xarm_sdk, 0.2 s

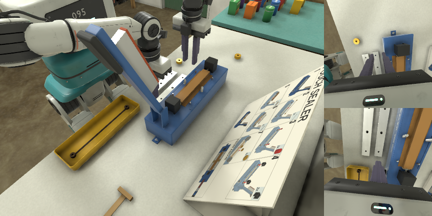R 409 47 865, 0 -1 -100, 100 7 0, 0. L 406 261 896, 1 0 -100, 100 8 1, 31. Camera 804 -300 1385, -48 46 -75, 74 67 -6
right.set_servo_cartesian([409.3, 47.2, 864.7, -179.7, 0.3, 94.3])
right.set_gripper_position(0)
left.set_servo_cartesian([405.8, 261.0, 895.7, 179.7, 0.2, 94.3])
left.set_gripper_position(209)

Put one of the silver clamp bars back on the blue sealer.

right.set_servo_cartesian([409.0, 47.4, 864.1, -179.9, 0.2, 94.3])
right.set_gripper_position(6)
left.set_servo_cartesian([392.7, 272.1, 871.8, 180.1, 0.0, 94.3])
left.set_gripper_position(189)
